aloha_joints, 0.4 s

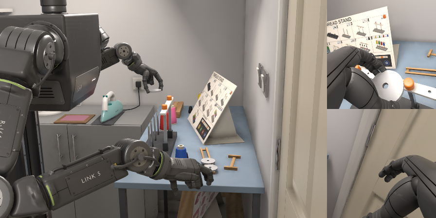R joints -9 41 -25 130 20 -41 38, 414 -112 1032, 21 42 -88, 92 22 32, 68, tips 12 -1 105, 20 80 105, 5 80 105, -8 34 55, -18 33 50. L joints -52 25 74 129 67 -70 27, 227 531 1138, 25 -24 -94, -69 -72 0, 49, tips 13 -7 104, 20 -68 106, 6 -69 106, -9 -36 47, -18 -35 42. Torso joints 914. Base. Camera 464 -953 1449, -13 96 -25, 99 13 -3
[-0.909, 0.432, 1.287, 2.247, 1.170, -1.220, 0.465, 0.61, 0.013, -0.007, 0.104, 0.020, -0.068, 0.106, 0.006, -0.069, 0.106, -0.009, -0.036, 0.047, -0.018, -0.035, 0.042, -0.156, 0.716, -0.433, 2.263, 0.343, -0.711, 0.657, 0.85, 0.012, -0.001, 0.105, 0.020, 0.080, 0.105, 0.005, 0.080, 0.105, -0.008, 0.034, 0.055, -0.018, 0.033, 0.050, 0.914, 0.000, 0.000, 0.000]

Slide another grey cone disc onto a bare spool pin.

[-0.905, 0.441, 1.278, 2.247, 1.161, -1.221, 0.476, 0.42, 0.013, -0.016, 0.104, 0.018, -0.063, 0.105, 0.005, -0.064, 0.104, -0.009, -0.036, 0.047, -0.018, -0.035, 0.043, -0.145, 0.714, -0.437, 2.252, 0.351, -0.711, 0.654, 0.85, 0.012, -0.001, 0.105, 0.020, 0.080, 0.105, 0.005, 0.081, 0.105, -0.008, 0.034, 0.055, -0.017, 0.033, 0.050, 0.914, -0.001, 0.001, -0.001]
